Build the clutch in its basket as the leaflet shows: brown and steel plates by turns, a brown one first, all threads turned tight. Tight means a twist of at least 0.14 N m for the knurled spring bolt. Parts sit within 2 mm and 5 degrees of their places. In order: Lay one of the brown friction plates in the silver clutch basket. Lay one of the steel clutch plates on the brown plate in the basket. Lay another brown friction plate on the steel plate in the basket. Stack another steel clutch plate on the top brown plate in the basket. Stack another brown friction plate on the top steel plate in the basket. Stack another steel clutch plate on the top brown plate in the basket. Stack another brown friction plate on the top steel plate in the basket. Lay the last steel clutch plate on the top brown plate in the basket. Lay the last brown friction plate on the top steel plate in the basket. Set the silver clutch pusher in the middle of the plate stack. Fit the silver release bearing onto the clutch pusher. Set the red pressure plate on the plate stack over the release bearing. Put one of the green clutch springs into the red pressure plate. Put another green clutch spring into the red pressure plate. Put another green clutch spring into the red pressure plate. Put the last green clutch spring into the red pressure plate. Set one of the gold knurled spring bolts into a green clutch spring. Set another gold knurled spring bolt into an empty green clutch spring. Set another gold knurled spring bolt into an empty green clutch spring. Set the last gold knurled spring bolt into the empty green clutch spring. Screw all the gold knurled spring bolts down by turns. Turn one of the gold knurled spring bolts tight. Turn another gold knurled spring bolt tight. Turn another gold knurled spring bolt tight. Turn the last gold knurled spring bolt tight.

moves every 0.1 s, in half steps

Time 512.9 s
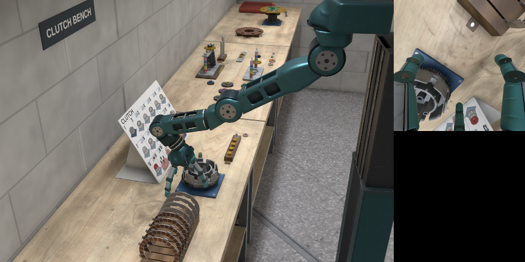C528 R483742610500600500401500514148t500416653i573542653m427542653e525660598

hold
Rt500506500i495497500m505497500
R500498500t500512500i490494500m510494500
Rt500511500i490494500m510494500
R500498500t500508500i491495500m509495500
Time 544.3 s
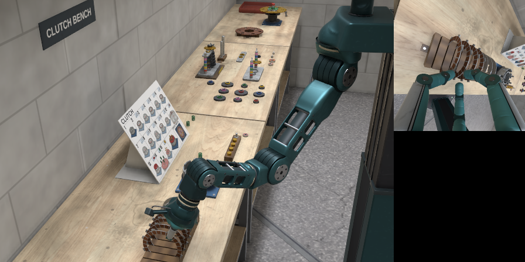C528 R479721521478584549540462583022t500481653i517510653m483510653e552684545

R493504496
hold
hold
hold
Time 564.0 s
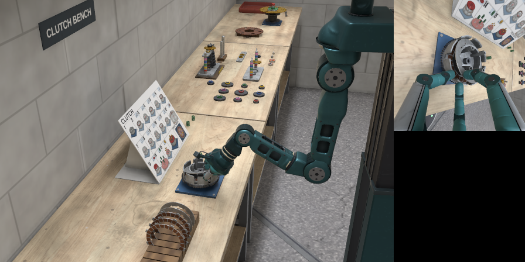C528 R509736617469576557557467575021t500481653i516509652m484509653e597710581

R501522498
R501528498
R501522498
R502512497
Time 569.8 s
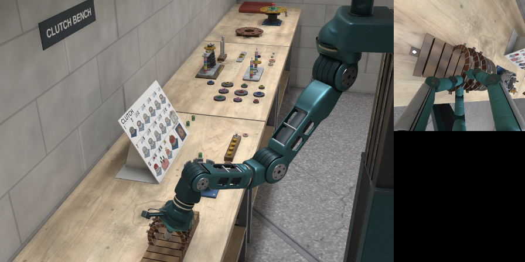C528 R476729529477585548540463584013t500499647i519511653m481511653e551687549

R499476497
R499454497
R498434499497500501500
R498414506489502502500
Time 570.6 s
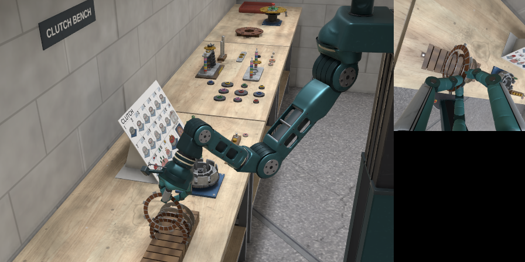C528 R475703533473591531542482589013t500499647i519511653m481511653e547685554

R503456573461498513500
R512468589464496515500
R519476600466498516500
R526490607467500514500
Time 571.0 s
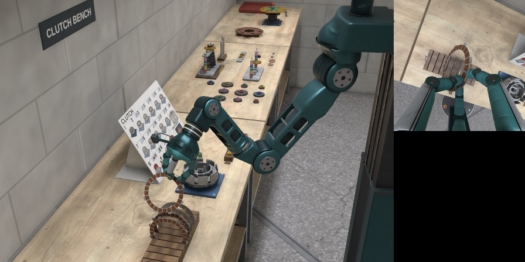C528 R477695552461592503540514591013t500499647i519511653m481511653e550692571

R531500610468500513500
R537510612471502512500
R539516610472506510500
R541524607471510508500
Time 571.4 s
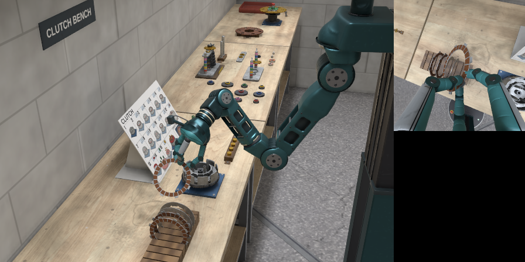C528 R485697575454587485540536584013t500499647i519511653m481511653e562700587

R541530607471512508500
R539536606472514506500
R538540603471516505500
R537544602472518503500
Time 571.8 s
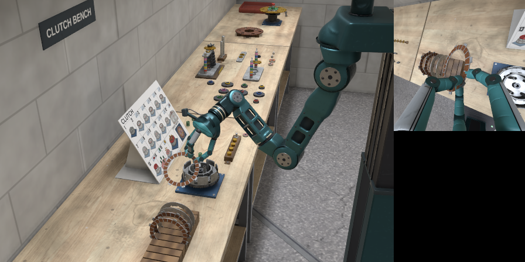C528 R492705596448581472546554570013t500499647i519511653m481511653e575705595

R537548602472518503500
R538550600473518504500
R539554599473518504500
R540554597475518505500
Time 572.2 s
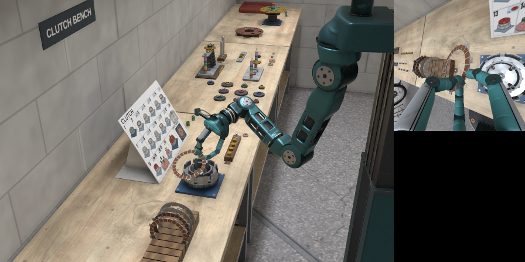C528 R500715616441572464552568552013t500499647i519511653m481511653e584706599

R541554595477518507500
R544552590477518509500
R544548583479518510500
R539536565483514508500
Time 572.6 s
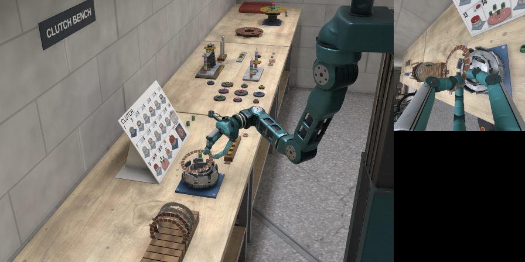C528 R509725634432562461552579533013t500499647i519511653m481511653e588705604

R529524547488510507500
R515512524495506504500
hold
hold
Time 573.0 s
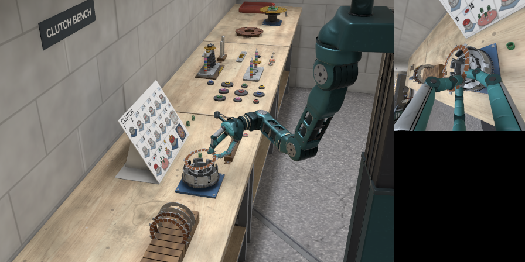C528 R511727639429558461551581528013t500499647i519511653m481511653e589705607

hold
R500500500
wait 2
R500510500499506502500
R503520499501510503500
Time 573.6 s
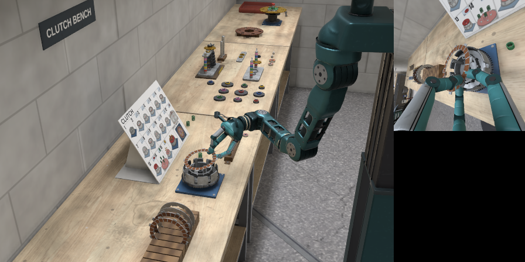C528 R511727639428558462551581528013t500499647i519511653m481511653e589705606

R503530499501508503500
R500532500
R500528500500502500500
R500520500
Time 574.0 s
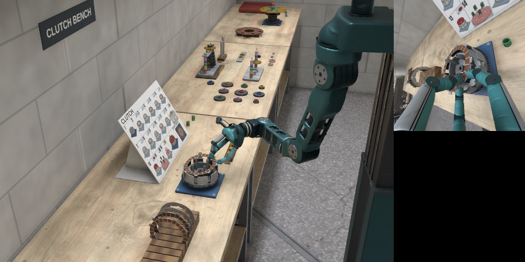C528 R511733639426558465551582526013t500499647i519511653m481511653e590706604

hold
hold
R500500500
hold
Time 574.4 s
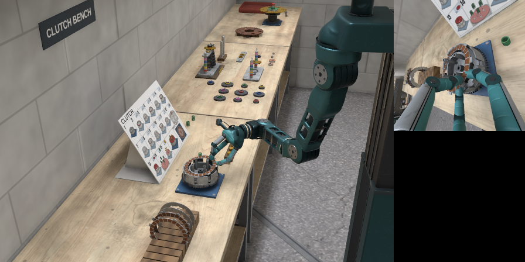C528 R511735639426558465552582526013t500499647i519511653m481511653e590706604

R500500500t500515489i496498498m504498498
Rt500505497i499499500m501499500
R500498500t500499500i501500500m499500500
Rt500499500i501501500m499501500
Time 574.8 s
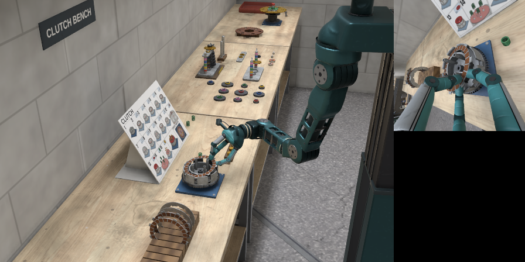C528 R511735639426558465552582526016t500496648i519511654m480511654e590706604

R503496502501500498500t500499499i502501500m498501500
R508498503503498492500t500499499i502501500m497501500
R509500504507496485500i502501500
R512500508511494476500i502501499
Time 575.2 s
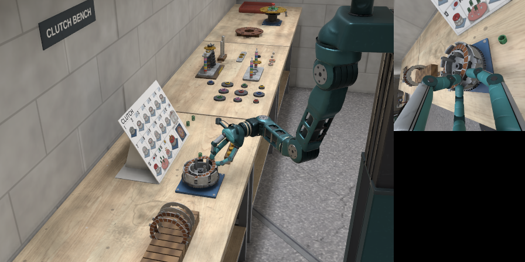C528 R513735640431564466557577529021t500495647i522512654m478513654e590706605

R513502509515494469500i501500500
R513506509514494471500t500498501i499499500
R513512506511496476500i497498500
R507520504506498487500t500492503i496498500m502499500
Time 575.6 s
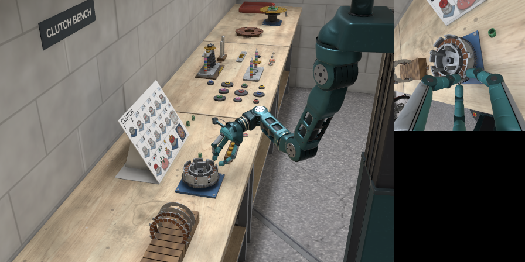C528 R516737642446578470569562538021t500493648i520512654m478513654e589705606

R504528500t500490503i496498499m504498499
R503524499t500491503m505497499
R502514501t500494502
hold
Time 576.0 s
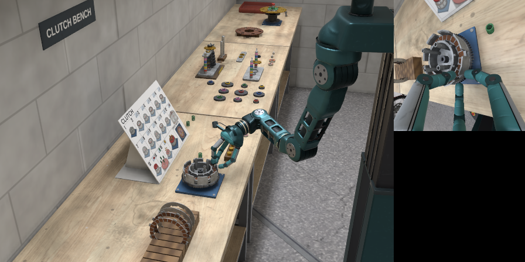C528 R517741642446579470569562538022t500482652i517510653m483510653e589705606

Rt500498501
hold
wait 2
R504478500
R506460494
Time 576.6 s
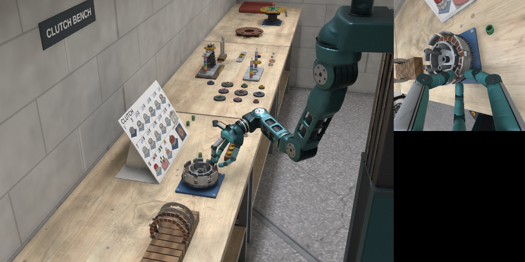C528 R517738642446579471569562538023t500481652i517510653m483510653e589705606

R502454463503504499500
R492464428503508499500
R481476404503510499500
R472484396500508500500
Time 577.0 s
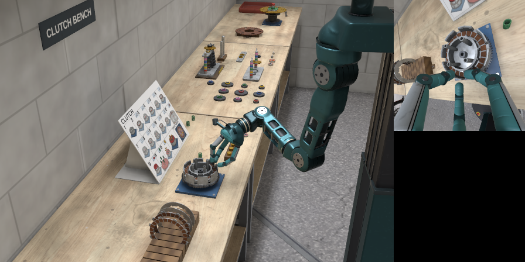C528 R515732627445580475572560535023t500481652i517510653m483510653e593708595

R466490397500508500500
R464492401500508500500
R466492402498506499500
R467492400497506501500
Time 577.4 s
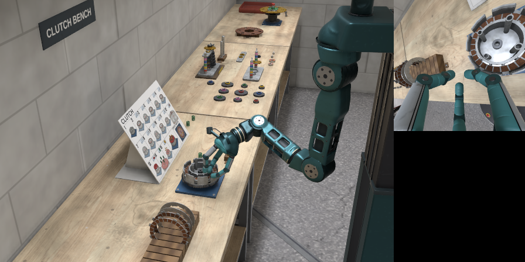C528 R508730607445580478574560532023t500481652i517510653m483510653e599710583

R466492397
R466492397498504503500
R468492398500504504500
R469492400498502506500
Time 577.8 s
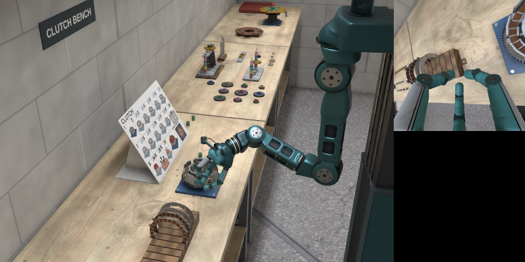C528 R501728586443579479574561529023t500481652i517510653m483510653e605710578

R469492400499500509500
R469492400498500511500
R472494403496498509500
R475494410496498509500
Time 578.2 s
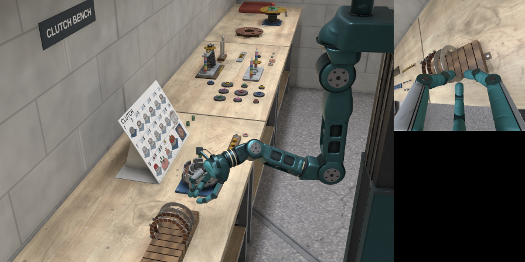C528 R495727566438575478570566528023t500481652i517510653m483510653e607710579

R482494429497498508500
R489494450498498506500
R495496475
hold
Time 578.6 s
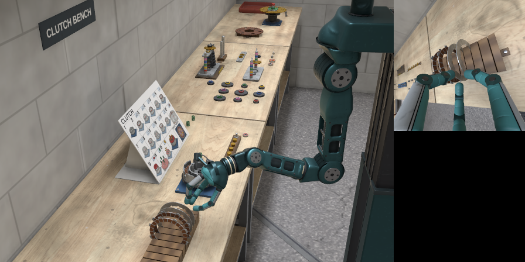C528 R493726557436573477567568528023t500481652i517510653m483510653e606710580

hold
hold
hold
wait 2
R489514502
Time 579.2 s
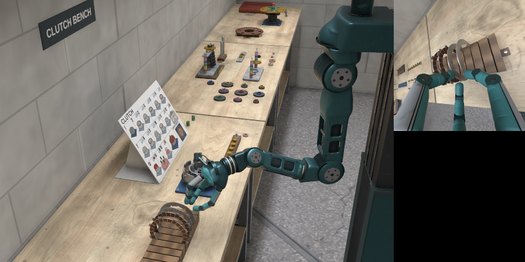C528 R493726557436573476567568528023t500481652i517510653m483510653e606710580

R480528506
R476530508
R480524509
R488516507
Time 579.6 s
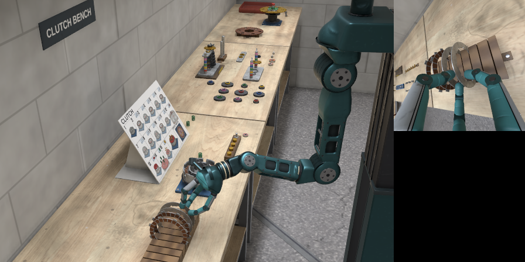C528 R488732558436573476567568528023t500481652i517510653m483510653e603710580

R496510507
R500504504
hold
R499500502
hold
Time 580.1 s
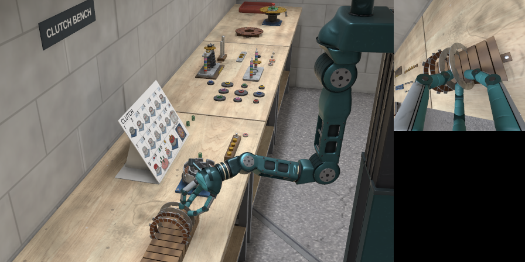C528 R488732559436573476567568528023t500481652i517510653m483510653e602710580

Ri492496500
Ri485491492
Ri485491492
Ri486492491
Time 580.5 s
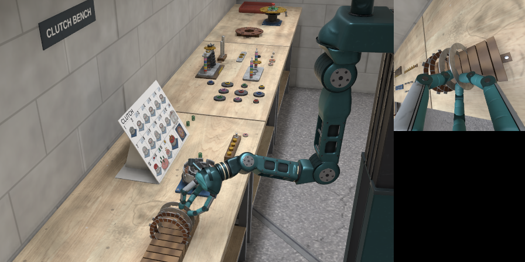C528 R488732559436573476567568528014t500481652i505503648m483510653e602710580

Ri487492490
Ri487492490
hold
R501500498499500502500
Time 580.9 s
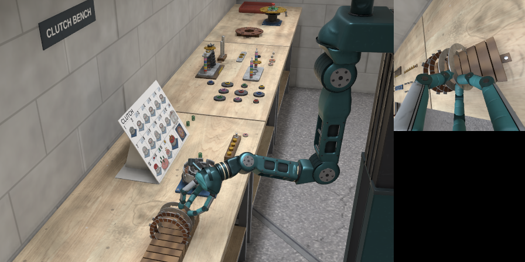C528 R488732559436573477567568528013t500480653i503502647m483510653e602710580

Rm501499499
Rt500502499
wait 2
R500490500
R501476503
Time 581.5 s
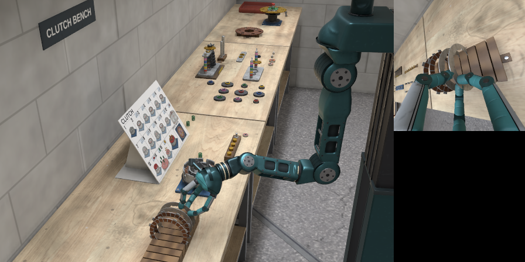C528 R488732559435573476567569528013t500480653i503502646m482510653e603710580

R501454503
R502438504502500501500
R506444516514498500500
R512462529529496499500
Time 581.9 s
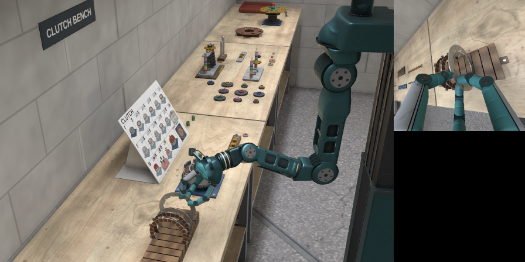C528 R489722561435573479567568531013t500480653i502501646m482510653e601710580

R516480539536494499500
R517488544538494500500
R516494549539494499500
R516494553540494500500
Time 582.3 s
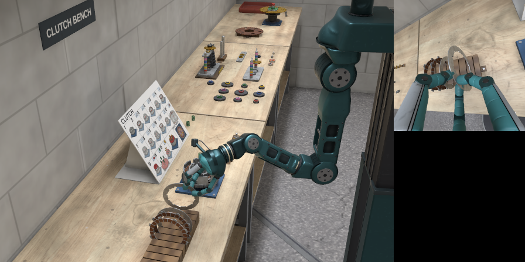C528 R491719569436576494565559548013t500480653i502501646m482510653e601710580

R515494555540494500500
R517492556540494497500
R517490559540496497500
R516490560540496497500
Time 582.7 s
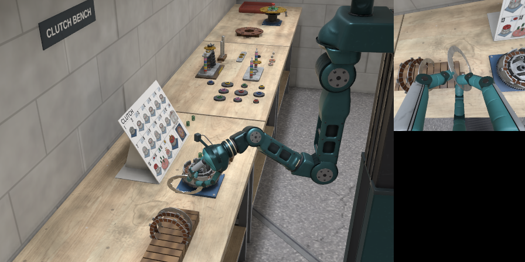C528 R495717582437576515563539567013t500480653i502501646m482510653e602710580

R518490561540496497500
R519490562540496497500
R521490563539496494500
R521490563539496494500
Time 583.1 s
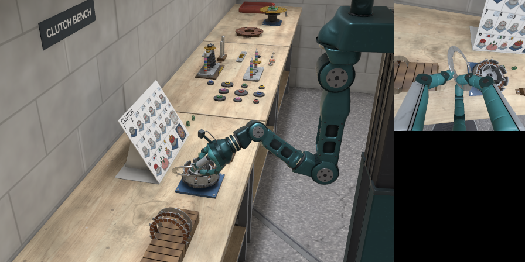C528 R499715595437570534561518577013t500480653i502501646m482510653e603710580

R520490565539496494500
R521496563539496494500
R521500563539496492500
R522506562539494492500
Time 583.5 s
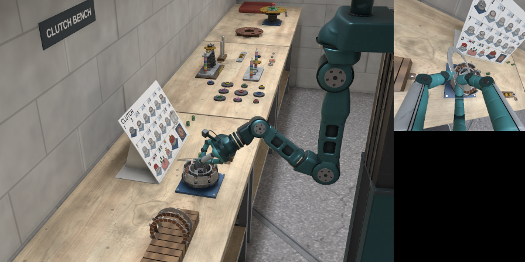C528 R503714609439561550559493580013t500480653i502501646m482510653e604710579

R520516558539494492500
R519528552539492492500
R518540542539490492500
R517550530534490491500
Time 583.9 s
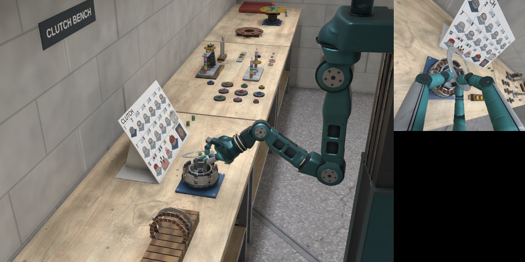C528 R507719620439549562553468578013t500480653i502501646m482510653e609710577

R515550517526490493500
R512538508519492496500
R508522503
hold
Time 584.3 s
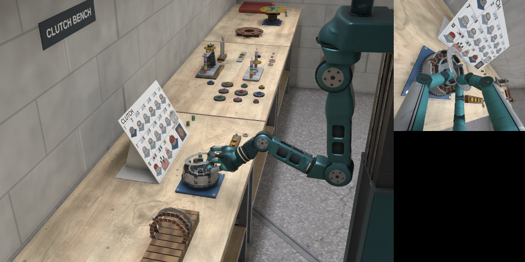C528 R509727623437542565547455576013t500480653i502501646m482510653e614709575

R500500500500500500500
hold
hold
R500500500
hold
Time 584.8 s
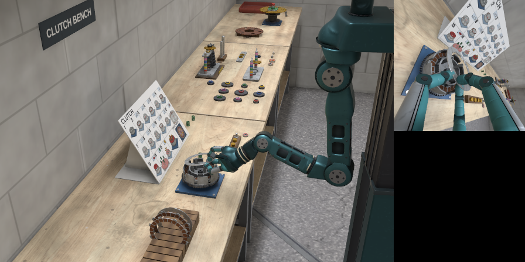C528 R509727623437543565547455576013t500480653i502501646m482510653e614709575

hold
R500512500505498503500
R500524500508496505500
R502534501507496504500
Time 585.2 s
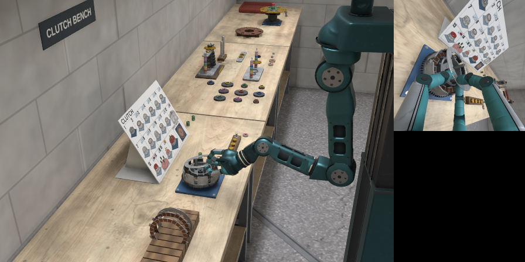C528 R509730623435539565547453575013t500480653i502501646m482510653e615709574

R502534501
R503530499
R501520498
R500510500
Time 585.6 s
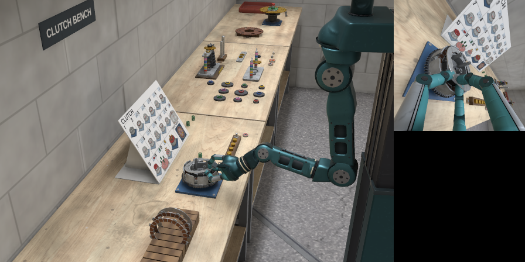C528 R509735623435538565547453575013t500480653i502501646m482510653e617708574

hold
R500500500
hold
Ri491495494
R500498500t500501500i497498498m501500500
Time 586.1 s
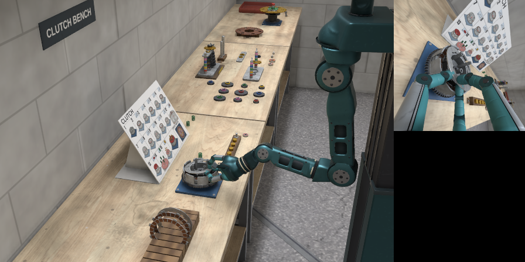C528 R509735623435538565547453575013t500480653i503502646m482510652e616708574

Rt500499500i501500500m499500500
R501498498
hold
R502498497495500497500
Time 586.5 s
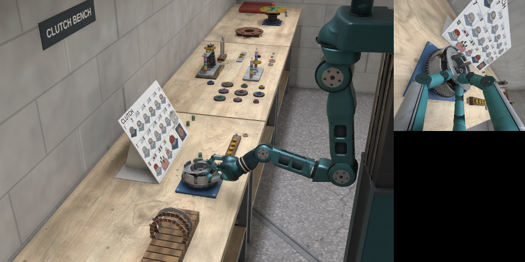C528 R509735623435539565547453575016t500478653i505503647m481511653e617708574

R503496495488500490500t500501500i498499499
R506496494480500483500
R507498493476500478500
R507498493476502475500i497498498
